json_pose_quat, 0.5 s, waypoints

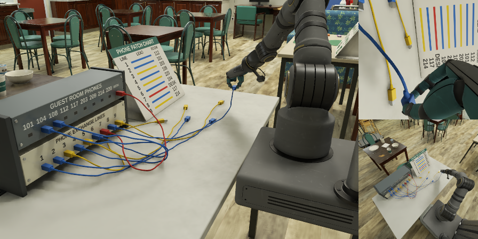R 353 -470 924, 12 -54 -84, 98 22 0, 5, tips 13 26 105, 14 50 106, 5 38 53. Base. Camera 48 768 1312, 37 -84 -39, -91 -40 0
{"arm": {"position": [0.353, -0.470, 0.924], "rotation": [0.224, 0.600, 0.747, -0.179], "gripper": 0.005, "thumb": [0.013, 0.026, 0.105], "index": [0.014, 0.050, 0.106], "middle": [0.005, 0.038, 0.053]}, "base": [0.000, 0.000, 0.000]}

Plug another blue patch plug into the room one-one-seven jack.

{"arm": {"position": [0.418, -0.280, 0.960], "rotation": [0.255, 0.418, 0.863, -0.122], "gripper": 0.000, "thumb": [0.015, 0.038, 0.102], "index": [0.015, 0.039, 0.103]}}
